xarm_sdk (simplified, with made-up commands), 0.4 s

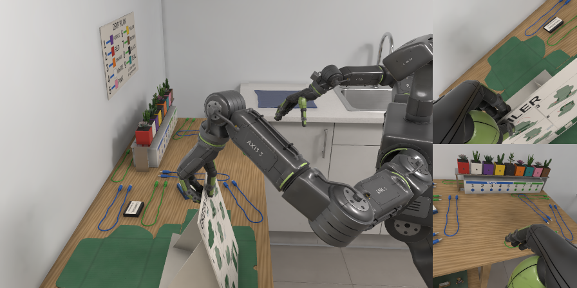R 430 -298 199, 11 41 -91, 96 -27 0, 96, tips 15 -12 123, 21 106 124, 4 106 125, -13 107 122, -28 104 102. L 446 432 280, -26 -13 -96, -93 -23 28, 0, tips 16 -41 124, 23 -54 124, 3 -53 125, -12 -51 121, -27 -52 109. Base. Camera 105 1156 764, 36 -84 -41, -92 -40 -1
right.set_servo_cartesian([429.8, -298.3, 198.7, 180.0, -25.1, 74.4])
right.set_gripper_position(850)
right.move_thumb(14.9, -12.1, 123.0)
right.move_index(21.1, 105.7, 124.2)
right.move_middle(3.9, 106.3, 125.3)
right.move_ring(-12.5, 106.7, 121.6)
right.move_little(-28.1, 104.4, 102.2)
left.set_servo_cartesian([446.1, 431.8, 280.5, 163.6, -3.4, -75.2])
left.set_gripper_position(0)
left.move_thumb(15.8, -40.8, 124.0)
left.move_index(23.1, -53.8, 124.5)
left.move_middle(3.4, -52.6, 124.5)
left.move_ring(-12.5, -50.8, 121.4)
left.move_little(-26.8, -51.5, 108.9)
base.move(0.0, 0.0, 0.0)

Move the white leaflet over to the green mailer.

right.set_servo_cartesian([429.5, -298.7, 198.7, 180.0, -25.2, 74.4])
right.move_thumb(14.9, -12.0, 123.1)
right.move_index(21.1, 105.6, 124.2)
left.set_servo_cartesian([465.7, 438.4, 262.4, 163.6, -3.4, -75.2])
left.move_thumb(16.7, -64.8, 113.0)
left.move_index(20.1, -39.7, 117.4)
left.move_middle(3.9, -47.7, 122.3)
left.move_ring(-12.4, -47.9, 120.8)
base.move(0.1, 0.0, 0.0)
